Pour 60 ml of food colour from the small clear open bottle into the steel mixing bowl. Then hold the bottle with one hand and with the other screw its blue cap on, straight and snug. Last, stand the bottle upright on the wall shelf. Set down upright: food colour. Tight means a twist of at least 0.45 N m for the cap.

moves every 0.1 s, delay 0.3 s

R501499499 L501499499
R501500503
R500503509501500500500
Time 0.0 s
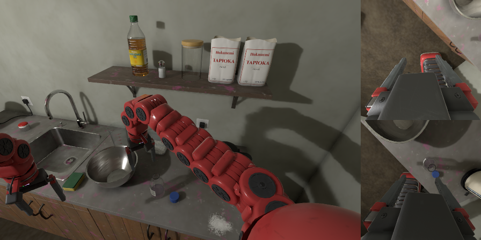C534 R459638366500600500585500552080e497572335 L387639322500600500585500552080e398572274

R497509523502501500500e488501511
R495516538504502501500e480501517
R492519545505503501500
R489518543506503501500 L500499499
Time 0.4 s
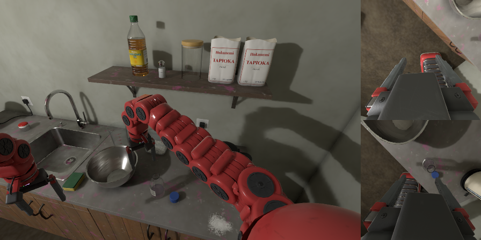C534 R459639370500600500586500552080e496572336 L387639323500600500585500552080e397572274

R487513536507503501500
R486511532508503501500
R480510531510504501500
R464510529516507502500
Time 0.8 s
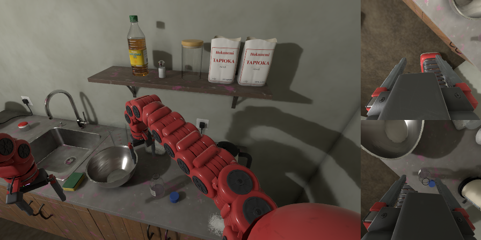C534 R456645382499600504587499549080e490572341 L387639322500600500585500552080e398572274

R454509523520510502500
R458503511520510502500
R469498499517508502500e488508481 Le500499504
R480496491514506503500 L502498499
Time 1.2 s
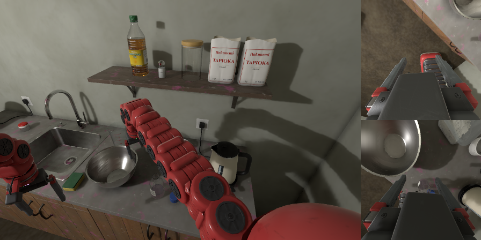C534 R448649393498599515590495544080e480576342 L387639322500600500585500552080e397572274

R485497488512505503500
R486497487511505502500
R485498487510505502500 L501499499
R486499487509505502500
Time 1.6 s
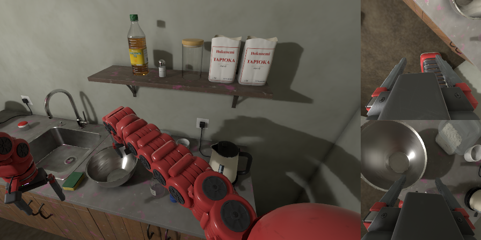C534 R437648394499594534594489534080e473578336 L387638322500600500585500552080e398571274

R492500488507504502500
R496500489506503501500
R499499491505502501500
R500498492505502501500
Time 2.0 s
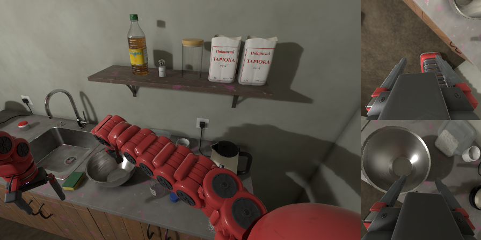C534 R432648389499589545596488526080e472579328 L387637322500600500585500552080e398571274

R499499492504502501500
R500499492504503501500
R500500491504503501500
R501501492505503501500
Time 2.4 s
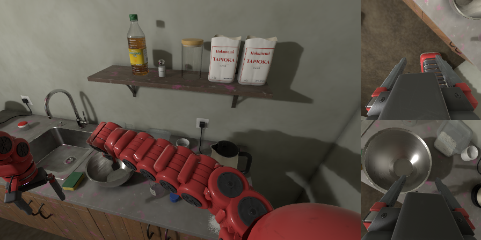C534 R431648387500586550597487523080e472579324 L387637322500600500585500552080e398571274

R501501491505502501500
R498499491504501501500
R482490490505498503500
R478486492506498504500
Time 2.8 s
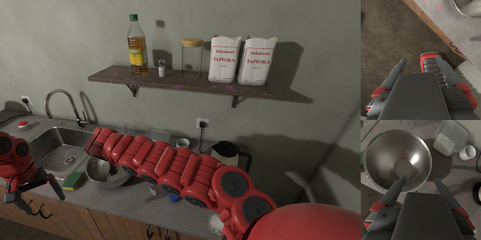C534 R430649384500584555597487519080e472579321 L387637322500600500585500552080e398571274

R492495492506501502500
R513508492504505499500
R519510492503506499500e490493492 Le500501503
R514507490503505500500e490503495
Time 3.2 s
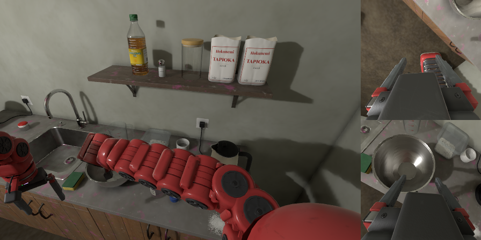C534 R425647381497580560598489519080e470579317 L387638322500600500585500552080e398571274

R505504487505503501500e488509492
R506506482510503502500e480509483
R512511475514505503500
R519514468518506505500e465513459 Le499502502
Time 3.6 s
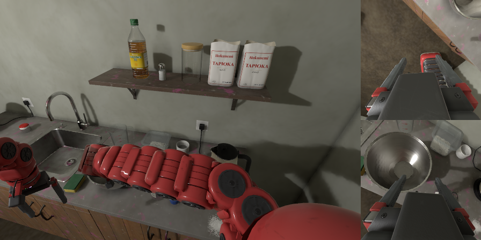C534 R429654380503579562598487512080e467580314 L387642322500600500585500552080e398575274

R527518464520506506500e436523439 Le499507502
R538525462522506507500e466540439 Le498512503
R549529463523505507500e477535451 Le498513503
R557532466521505507500e489522476 Le498512503
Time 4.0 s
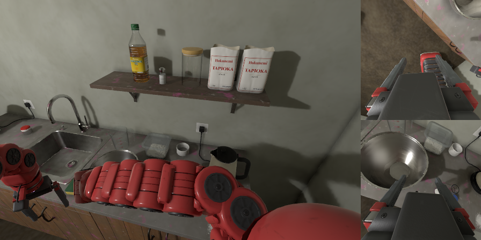C534 R433665374512568572599484498080e459586305 L387648322500600499585500552080e398578274

R563538468520506507500e506572481 Le498512503
R569546469521506507500e516582489 Le498512503
R556534478517501506500e520568497 L502499500
R541523484510499505500e521546503 L502499500e498510503
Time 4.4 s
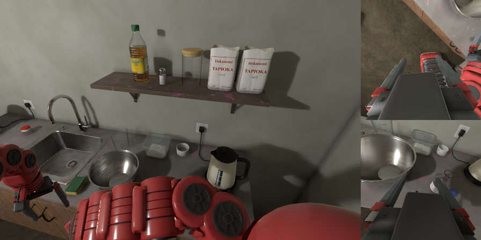C534 R446675365520549585598489483080e452596289 L387648323500600500585500552080e398578274

R526513488505498504500e514530503 Le497504503
R514507493502499502500e504519501 Le496505502
Re499511501 Le496506502
R505498500e496507501 Le496506502
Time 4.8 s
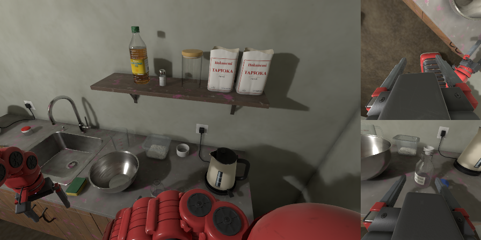C534 R463690357524531592597499476080e461622287 L387650322500600500585500552080e399582274

R504498501499499501500e495505501 Le496505502
Re495505500 Le496504501
R504497500e495505500 Le496503501
Re495505500 Le495503501
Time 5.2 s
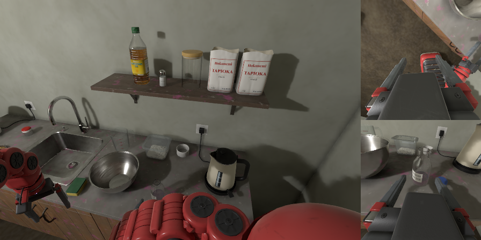C534 R464691357524530592597499475080e462623288 L387650323500600500585500552080e399583274

Re495505500 Le495503501
Re498503501 Le495503501
Re498503501 Le495503502
R501499500500500500500
R501500501500501501500
R500500503499502501500
R501501507498505502500
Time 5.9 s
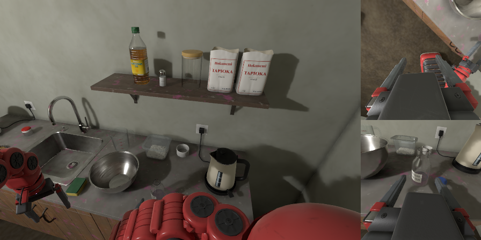C534 R465691357524530592597499475080e462623288 L387650323500600500585500552080e399583274

R501502512498509502500
R503505520499512502500
R506506527499513501500
R511506532499509501500e510518530
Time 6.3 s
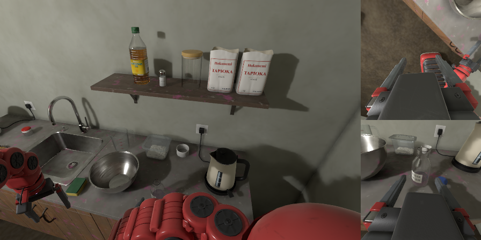C534 R464692359527531591596500471080e461623289 L387650323500600500585500552080e399583275

R514504534e519515529 Le499500502
R517504532e522512525
R515503528e515509521
R511501522500499500500e509505516 Le498502502
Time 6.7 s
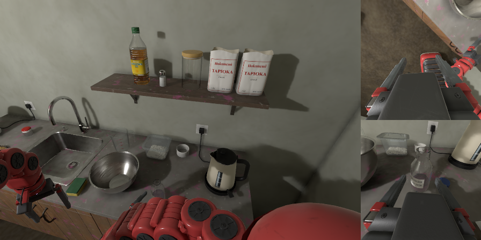C534 R466695367539532586591500458080e461628297 L387651322500600500585500552080e399584274

R508502514e505504512
R504501507
hold
hold
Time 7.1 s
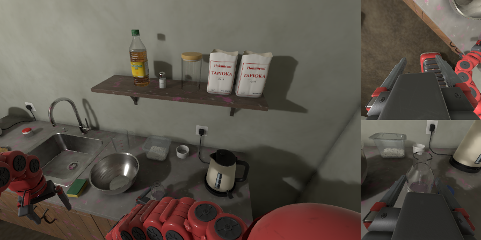C534 R471698377540532586591501458080e466633304 L387652322500600500585500552080e399584274

R501498500500500500460
R501498499500500500460
R501498499500500500460
R501498499500500500460
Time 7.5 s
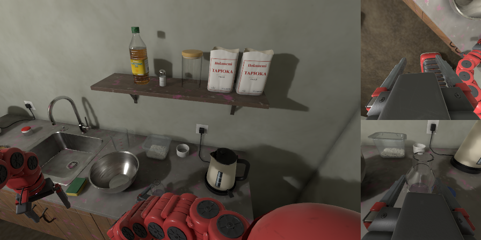C534 R472696378539533586591500458080e467630306 L387650322500600500585500552080e399584274

R501499500500500500490
R501499500500500500490
R501498500500500500490
R501494501
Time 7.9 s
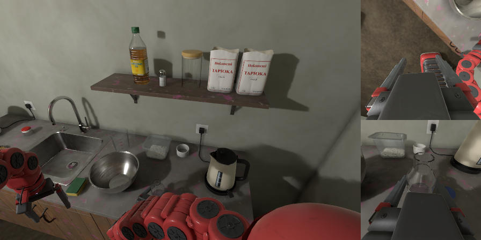C534 R471696378539533586591500458070e467630306 L387650322500600500585500552080e399584274

R500488503
R497477507
R495468510
R494466509
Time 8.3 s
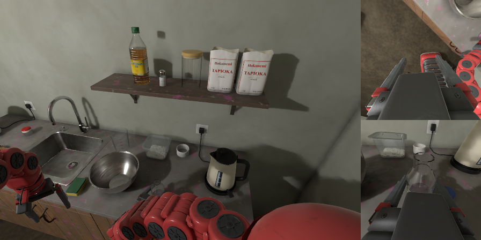C534 R471695378539533586591500458070e467630306 L387650322500600500585500552080e399583274

R495471508
R497482504
hold
hold
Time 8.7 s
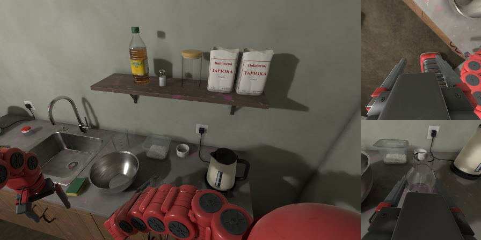C534 R470686381539533586591500459070e466622308 L387650322500600500585500552080e399583274

hold
hold
hold
R501497499
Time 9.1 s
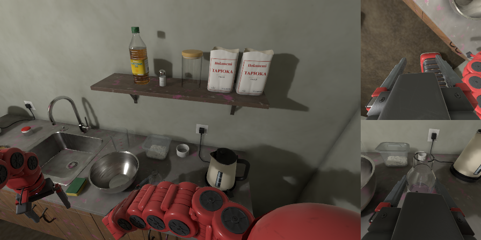C534 R469683382539533586591500458070e465619308 L387650322500600500585500552080e399583274

R501496498
hold
hold
hold
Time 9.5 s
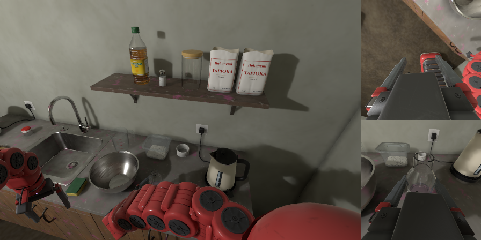C534 R469683382539533586591500458070e465619308 L387650322500600500585500552080e399584274

R499493502501499499500
R495486507501498497500
R489473515500496494500
R483462523500493490500
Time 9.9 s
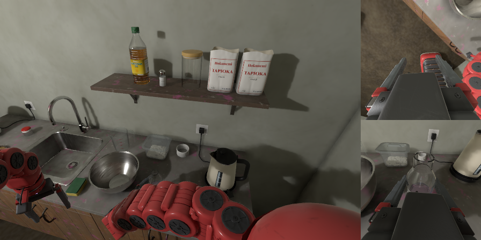C534 R469683382539533586591500458070e465618308 L387650322500600500585500552080e399583274

R477453529500490486500e491476510
R473449532500488483500e494478512
R471453532500486480500e499486512
R470463528499485478500e498493511
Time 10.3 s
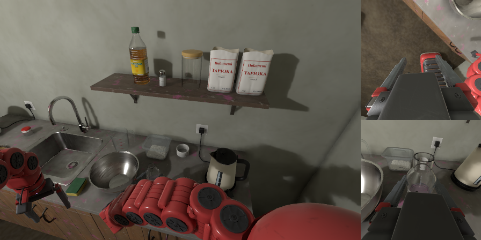C534 R465674388537530588593493464070e464614309 L387650322500600500585500552080e399584274

R470474524499483476500
R470481521500483476500
R471489517500483476500
R471494514499483476500e499508508
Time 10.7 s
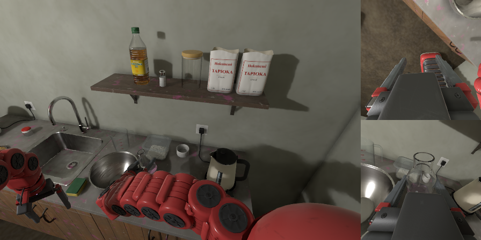C534 R455661399529523593593471478070e462608312 L387651322500600500585500552080e399584274

R472497511499483475500e502510507
R474498511499483475500e502510508 Le498498502
R476500510500484474500
R478500510501486474500
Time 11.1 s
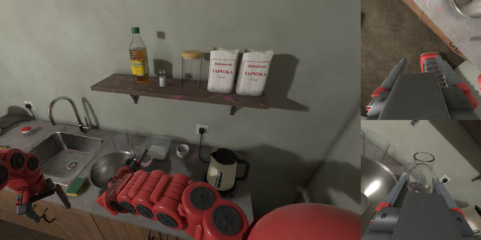C534 R445657405516518597584445496070e461609315 L387651322500600500585500552080e399584274

R480501507501488473500
R484502506502490472500
R489502504504493472500
R494503502506495472500
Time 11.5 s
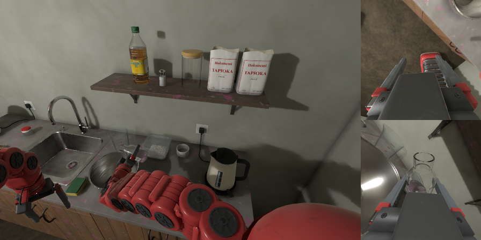C534 R437657409504515599563423509070e461611317 L387650322500600500585500552080e399582274

R499503499507498473500
R501503498507499475500
R502501498506500480500
R503500498505500486500
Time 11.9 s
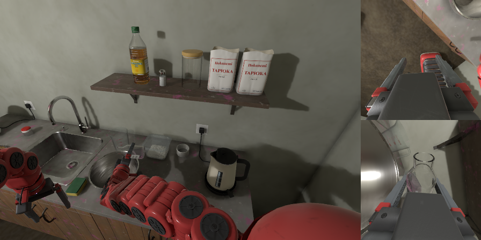C534 R432658411500510600534407509070e459616317 L387650322500600500585500552080e399582274

hold
hold
R502497499
hold
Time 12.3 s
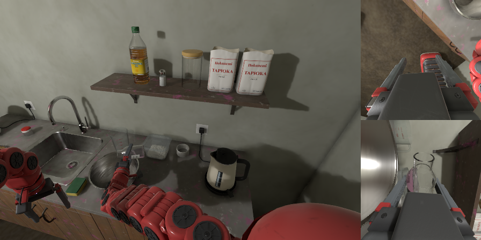C534 R433659411501503600512401503070e459624315 L387650322500600500585500552080e399582274

hold
hold
hold
hold
